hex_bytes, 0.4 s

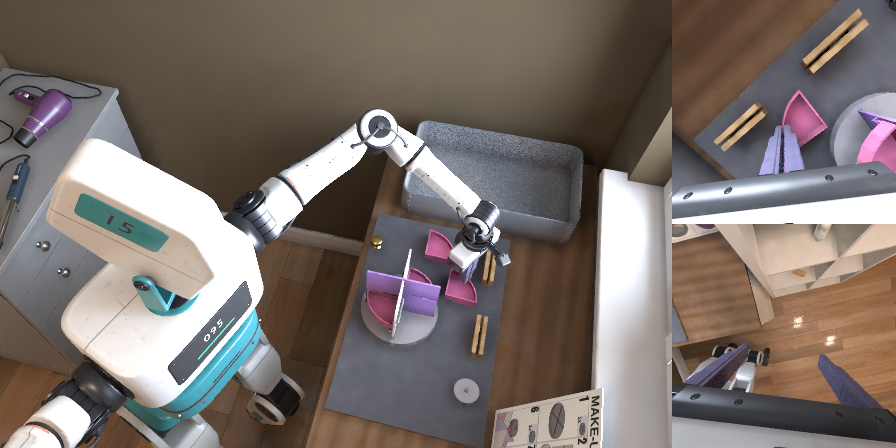R -216 1095 29, 0 100 0, -58 0 -81, 128. L 295 1378 765, 0 100 0, -74 0 -67, 3. Base. Camera 1418, -2 83 56, 100 2 0

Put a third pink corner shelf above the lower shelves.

8008008008008008000007E87F979D801800769FFB800800800
